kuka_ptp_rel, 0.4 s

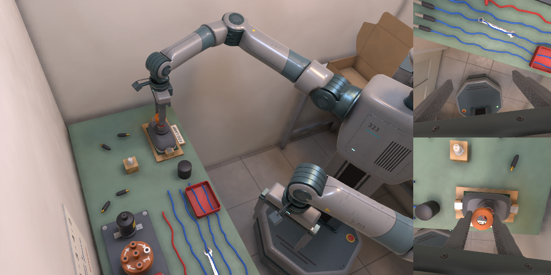R joints -9 102 3 85 101 -85 -155, 453 -723 170, 0 -1 -100, -49 -87 1, 43. L joints 104 0 -87 77 103 -96 78, 588 -118 265, 0 0 -100, 0 -100 0, 128. Torso joints 658. Base. Camera 1034 -97 1096, -53 -36 -77, -64 76 9

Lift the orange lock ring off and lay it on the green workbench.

R: PTP_REL {A1 -21.66, A2 10.58, A3 9.03, A4 -0.84, A5 9.14, A6 12.52, A7 4.37}
R: GRIP(33.2)
L: PTP_REL {A1 0.05, A2 -0.07, A3 0.01, A4 -0.02, A5 0.02, A6 -0.03, A7 0.06}
